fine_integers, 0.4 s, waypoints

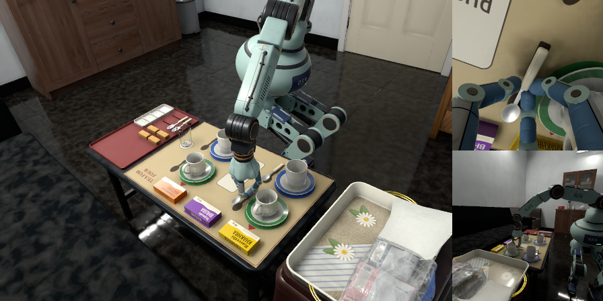R 223 -608 462, 0 -1 -100, 99 -11 0, 6, tips 0 -16 147, 9 5 145, -5 4 146. Base. Camera 741 -1175 1240, -57 55 -62, 74 67 -8
22252,-60782,46195,23407,20895,-95,597,0,-1640,14650,903,526,14481,-488,368,14563,0,0,0

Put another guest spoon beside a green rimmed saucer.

22149,-60825,45144,23335,20876,-106,0,-100,-545,14150,688,130,14280,33,-595,14061,12,-1,0
